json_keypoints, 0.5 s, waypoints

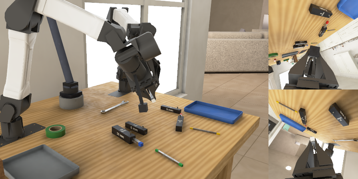R 393 -9 117, -4 75 -66, -73 -47 -49, 11. L 315 141 119, 55 -57 -61, 83 28 48, 26. Camera 780 -692 380, -53 80 -29, 83 56 2
{"right": {"points": [397.9, -99.1, 195.8, 404.9, -1.5, 124.5, 382.1, -16.1, 109.2]}, "left": {"points": [249.4, 210.0, 191.8, 334.4, 148.0, 129.7, 296.5, 134.9, 107.6]}}

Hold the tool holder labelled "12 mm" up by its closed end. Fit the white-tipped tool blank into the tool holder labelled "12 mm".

{"right": {"points": [381.6, -94.7, 201.1, 395.7, -2.9, 124.4, 379.4, -11.4, 114.1]}, "left": {"points": [250.3, 211.5, 192.7, 332.2, 149.3, 128.3, 302.8, 138.9, 110.8]}}
